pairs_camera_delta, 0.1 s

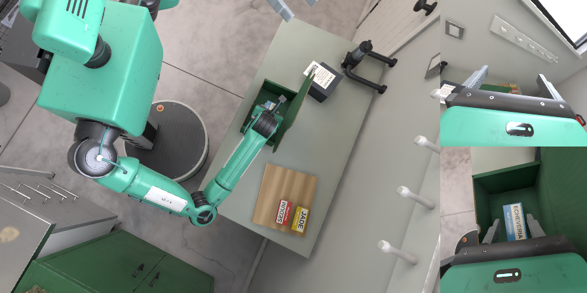R 202 -148 1026, 26 -36 89, 90 43 -8, 58. L 191 -333 594, 65 76 5, -64 58 -51, 110. Base. Camera 1046, 0 -19 -98

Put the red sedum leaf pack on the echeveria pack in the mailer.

R: position x=-15 y=+12 z=-30 rotation rx=-0.1 ry=+0.0 rz=+0.0 | L: position x=+0 y=+0 z=+0 rotation rx=+0.0 ry=+0.1 rz=+0.0 | base forward=+0 left=+0 turn_left=+0.0
